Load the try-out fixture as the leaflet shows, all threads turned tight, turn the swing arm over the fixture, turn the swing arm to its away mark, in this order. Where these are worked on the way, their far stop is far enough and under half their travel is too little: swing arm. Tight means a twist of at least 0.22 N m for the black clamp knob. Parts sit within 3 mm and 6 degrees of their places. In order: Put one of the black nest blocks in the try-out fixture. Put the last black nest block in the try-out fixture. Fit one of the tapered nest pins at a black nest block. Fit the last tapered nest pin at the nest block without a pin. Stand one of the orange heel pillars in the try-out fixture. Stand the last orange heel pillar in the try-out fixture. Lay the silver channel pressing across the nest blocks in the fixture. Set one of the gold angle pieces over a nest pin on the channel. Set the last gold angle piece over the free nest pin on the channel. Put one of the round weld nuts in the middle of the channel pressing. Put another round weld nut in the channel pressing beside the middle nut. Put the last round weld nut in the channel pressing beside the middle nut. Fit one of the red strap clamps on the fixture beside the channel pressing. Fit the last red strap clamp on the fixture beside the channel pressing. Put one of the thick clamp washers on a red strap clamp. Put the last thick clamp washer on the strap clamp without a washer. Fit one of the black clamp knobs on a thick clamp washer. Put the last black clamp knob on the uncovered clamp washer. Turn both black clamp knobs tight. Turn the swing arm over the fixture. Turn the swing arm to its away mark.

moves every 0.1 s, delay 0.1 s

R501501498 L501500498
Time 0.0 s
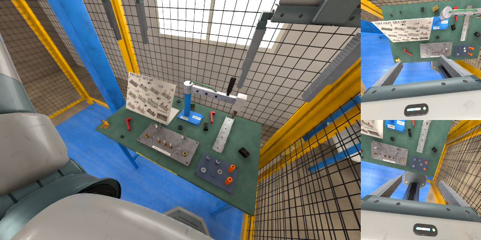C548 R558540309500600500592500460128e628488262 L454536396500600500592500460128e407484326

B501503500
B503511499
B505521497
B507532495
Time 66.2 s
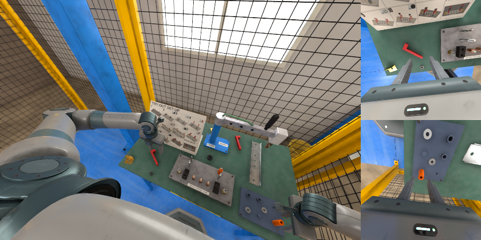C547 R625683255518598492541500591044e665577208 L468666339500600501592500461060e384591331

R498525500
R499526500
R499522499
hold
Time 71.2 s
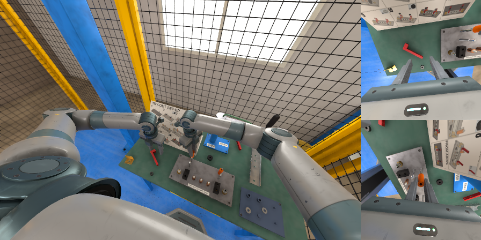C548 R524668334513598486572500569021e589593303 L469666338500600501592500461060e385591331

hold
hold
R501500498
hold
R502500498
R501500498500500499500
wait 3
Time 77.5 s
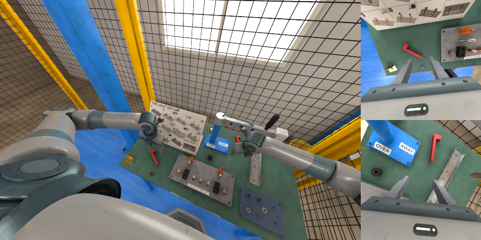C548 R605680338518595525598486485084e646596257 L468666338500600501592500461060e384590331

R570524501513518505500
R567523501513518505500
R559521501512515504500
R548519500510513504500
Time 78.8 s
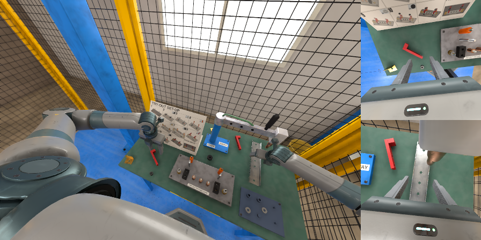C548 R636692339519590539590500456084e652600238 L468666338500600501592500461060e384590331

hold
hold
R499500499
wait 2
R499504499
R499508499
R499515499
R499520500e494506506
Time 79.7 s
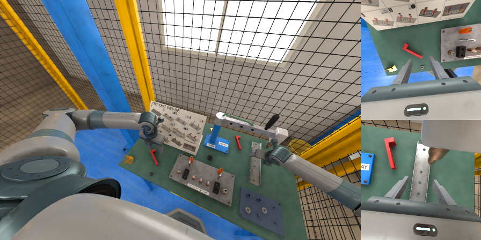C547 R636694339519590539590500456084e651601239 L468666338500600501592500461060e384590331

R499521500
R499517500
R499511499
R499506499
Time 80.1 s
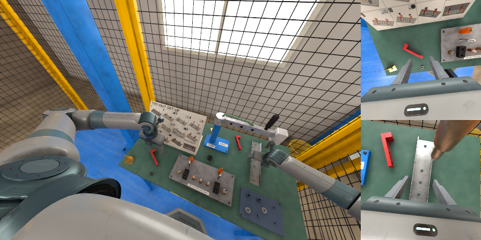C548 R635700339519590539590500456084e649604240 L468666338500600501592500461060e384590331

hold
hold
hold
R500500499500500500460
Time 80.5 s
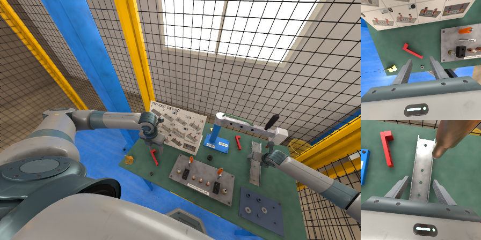C547 R635700339519590539590500456084e649604240 L468666338500600501592500461060e384591331

R500500499500500500460
R500500499500500500460
R500500499500500500490
R500500499500500500490
R500500499500500500490
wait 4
R499493499500499500500 L494500499500504500465
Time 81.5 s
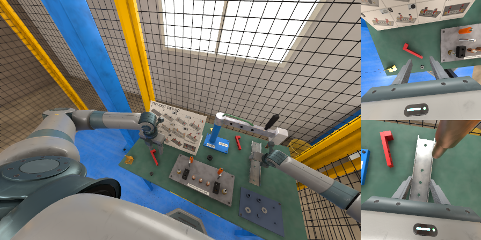C548 R635700339519590539590500456062e649604240 L468666338500600501592500461060e384590331

R496485498499497500500 L487501500500510500500
R486471495497490500500 L472506501500519500500
R472461490496484500500 L459512502500528500500
R456456485495478500500 L448517503500535500500
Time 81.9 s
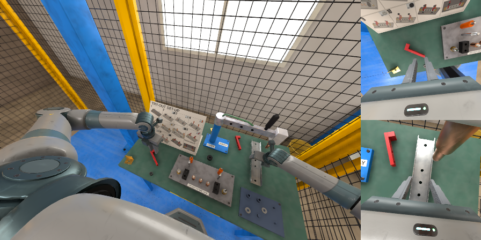C548 R632694337516591538593499464062e651600239 L462667339500600500584500446025e378586327

R445459480494475500500e511475504 L443521503500540500500
R438464478494473500500e507479508 L440524503500542500500
R435469476494473500500e504483510 L440525504500543500500
R433473476495472501500e501487512 L440526504500544500500
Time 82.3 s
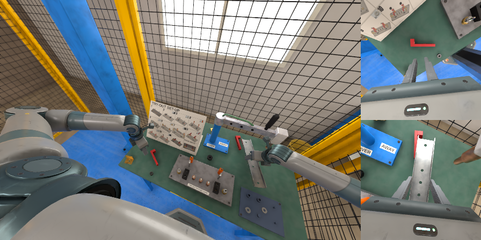C548 R615682332506594535600497491062e655593240 L444674340500600500553500415025e367577319

R432475475496472501500e499489514 L441525504500543500500
R431476475497472501500e498491516 L444525503500542500500
R431477474498472502500e496492518 L448524503500539500500
R431477475498472502500e494494521 L455522503501534500500
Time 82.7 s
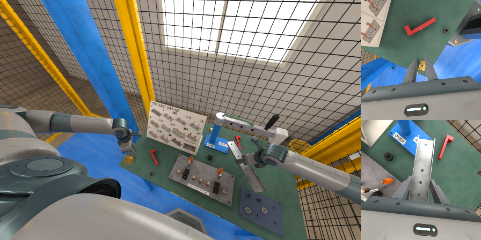C548 R593675325495595531598498521062e654591244 L426682342500600499510499400025e361570312

R431478474499472503500e492494523 L464519502501527500500
R431478475500472503500 L474515501501520500500
R430479474501472503500 L485511500500513500500
R431481474501472503500 L492507499500508501500
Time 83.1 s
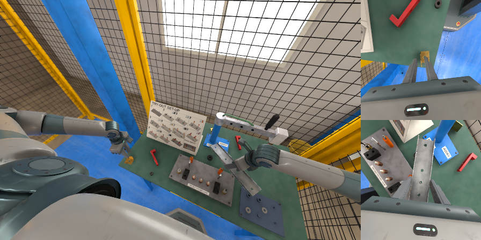C548 R572668317483595527587501550062e652590251 L417687343500600500484500401025e359568309

R430483474502472504500 L497503499
R430490474503472504500
R431499474504473505500
R438513476504474505500e476518523
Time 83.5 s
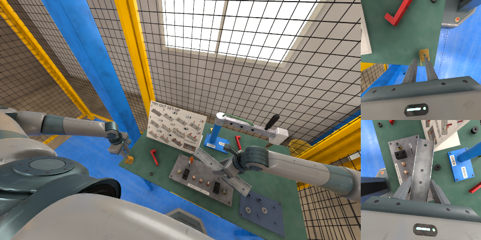C548 R550665310472593522567502574062e645593261 L416688343500600499481499402025e359568309

R448525479504476505500e478520517
R463533484504479504500e483519509
R477535489504483503500e489516503
R489528494504488503500e494510499
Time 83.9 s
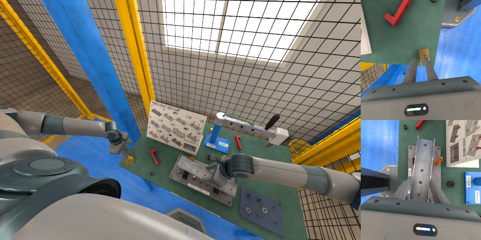C548 R535674305463591518547501588062e640599264 L416688343500600500481499402025e359568309

R496520496503492502500
R499511498
R500505498
R500502499500499500500
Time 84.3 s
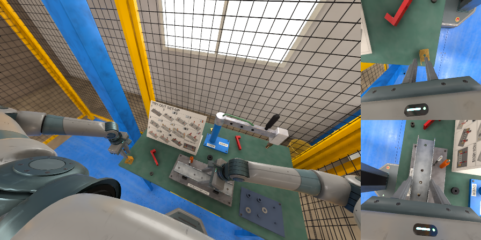C548 R534679304460590518541500591062e639601264 L416688343500600500481500402025e359568309

hold
hold
hold
hold
hold
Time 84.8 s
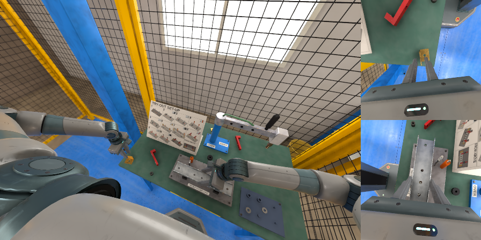C548 R534679304460590517540500591062e639601264 L416688343500600500481500402025e359568309

hold
R502499498 L501500498
hold
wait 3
R501502498
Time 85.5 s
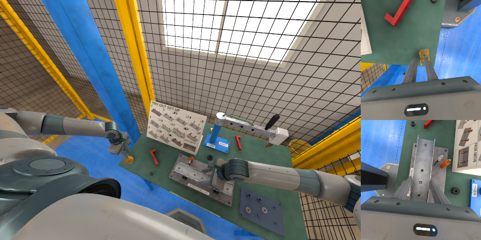C548 R534679304460590517540500591062e639601264 L416688343500600500481500402025e359568309

R501505498
R501508498501500501500
R501510498
R501512498
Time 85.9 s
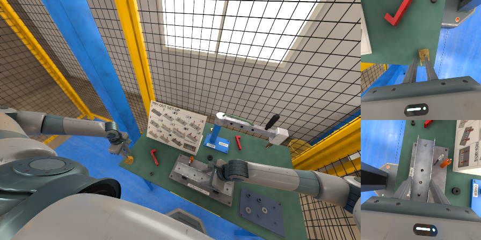C548 R534682304460590518540500591062e639603263 L416688343500600500481499402025e359568309

R500513498
R500513499
R501512499
R502510498
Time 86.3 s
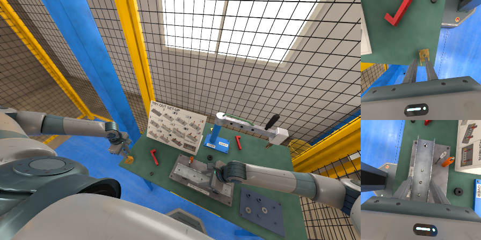C548 R534686304460590518540500592062e638605262 L416688343500600500481499402025e359568309

R501506498
R501503498
hold
R501500499500500499500
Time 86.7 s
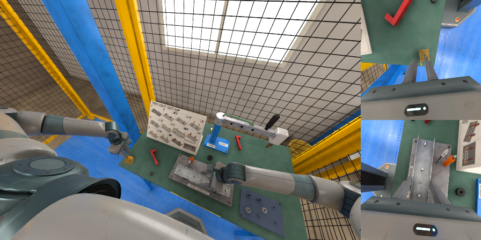C548 R534688304459590518540500592062e638606261 L416688343500600500481500402025e359568309

R501500499
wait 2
L501504499
L501508499
L502517499
L502523500501499499500
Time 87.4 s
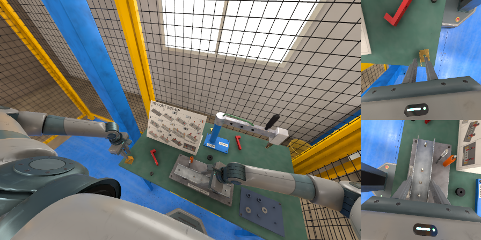C547 R534688304459589518540500592062e638606261 L416690343500600500481500402025e360569310

L502523499
L500519499
L500512499
hold
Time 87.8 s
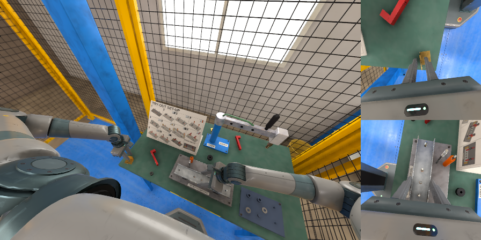C548 R534688304459589518540500592062e638606261 L417696343501600500482500402025e361573311

hold
hold
R501502499500500499510 L501500498500500500475
hold
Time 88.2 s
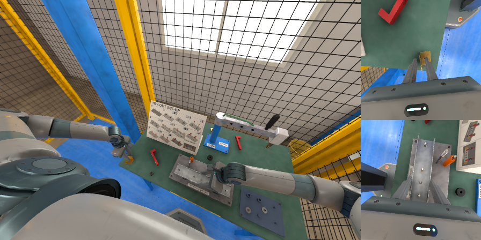C547 R534688304459589518540500592062e638606261 L417697343501600500482500402020e362573311

hold
hold
hold
hold
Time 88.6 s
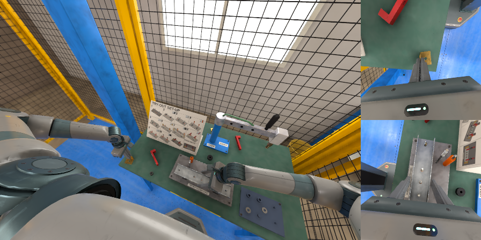C548 R534688304460590518540500592072e638606261 L417697343501600500482500402001e362573311

R500493498 L501494499
R501484498 L505488498500497501500
R508472496499500498500 L519482494500490501500
R518463493498500496500 L536481489500483500500
R533460488497500493500 L552480485500476500500
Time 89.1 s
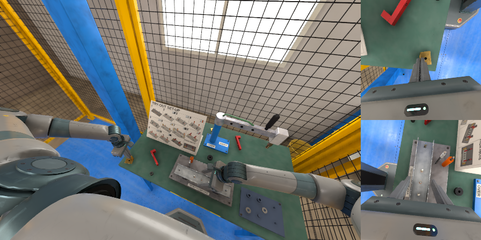C548 R535682304461590517540500592072e640602262 L420693342500600500487500401001e362573312

R548463483496500491500 L562481482500472500500
R560469479496500490500e533452484 L567482480500469500500e524527522
R566475477495500490500 L569483480500468500500
R569479476495500490500 L570484479500467500500
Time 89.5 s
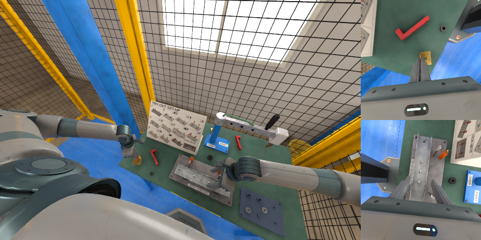C548 R550671299469594514540499591072e649588258 L438687337500600500517500401001e368581317

R570482475495500490500 L570485479500467500500
R571484475495500489500 L570485479500467500500
R571486475495500489500 L570485480500468500500
R572488475495500489500 L570485480500468500500
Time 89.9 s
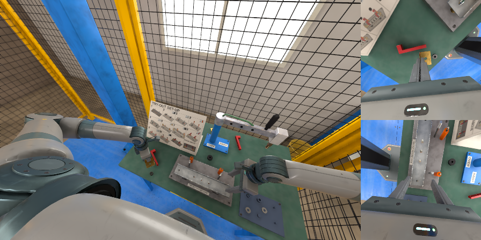C547 R572665292480597510541499591072e659577245 L460682331500600500551500414001e381594325

R571490475495500489500e521467456 L570486479500468500500e562544525
R570493476495500490500 L569487480500468500500e565543522
R566497477495500490500 L565488480500470500500e566539519
R557503480496500491500 L557490482500473499500
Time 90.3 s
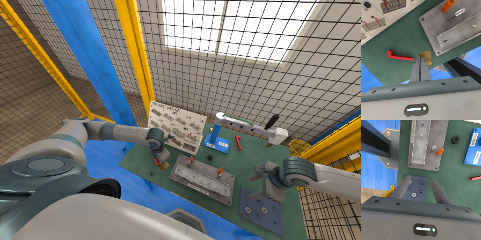C547 R594662284491599505540500591072e664568231 L481678325500600500577500436001e400609332

R545509483496500493500 L547493485500478499500
R529512489497500494500 L534497490500484499500
R517512494 L522500493500489500500
R507509497 L512501496
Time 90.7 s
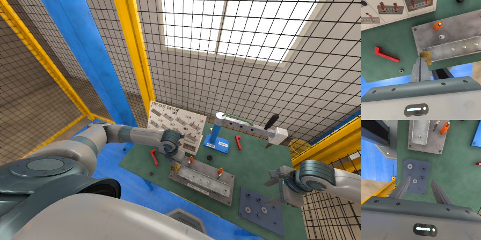C547 R607664280498600501540500591072e665566224 L496676321500600500590500456001e413616334

hold
hold
L500501499
hold
